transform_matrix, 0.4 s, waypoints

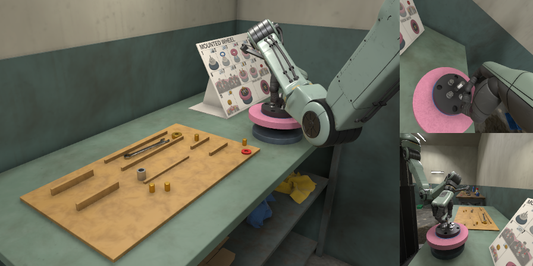R 609 -270 119, 3 -2 -100, -10 -99 2, 1, tips 23 41 129, 25 67 131, 8 54 78, -13 51 69. Base. Camera -116 556 493, 75 -52 -41, -57 -83 0
matrix: 0.994 -0.103 0.028 0.609 -0.102 -0.995 -0.021 -0.270 0.030 0.018 -0.999 0.119; gripper: 0.001; thumb: 0.023 0.041 0.129; index: 0.025 0.067 0.131; middle: 0.008 0.054 0.078; ring: -0.013 0.051 0.069
base: 0.000 0.000 0.000

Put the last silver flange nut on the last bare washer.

matrix: 0.994 -0.108 0.033 0.609 -0.107 -0.994 -0.025 -0.270 0.036 0.022 -0.999 0.107; gripper: 0.000; thumb: 0.023 0.045 0.127; index: 0.025 0.063 0.128; middle: 0.008 0.053 0.079
